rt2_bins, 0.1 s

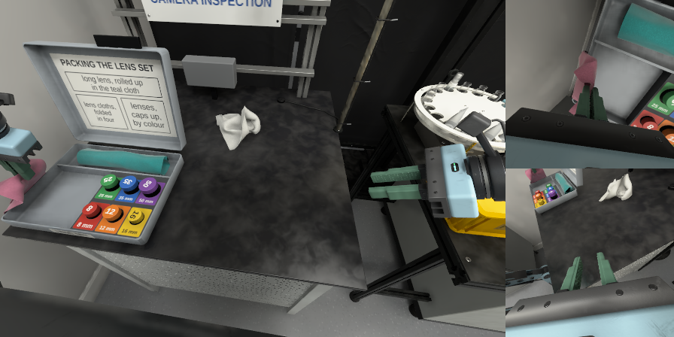R 464 -189 142, 24 75 -62, 95 -30 0, 28. L 421 551 101, -3 25 -97, 13 -96 -25, 3. Base. Head 8 50. Camera 206 11 460, 64 9 -77, 14 -99 0

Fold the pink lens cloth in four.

0 128 128 128 128 128 128 189 128 121 128 130 128 126 255 128 128 128 128 128
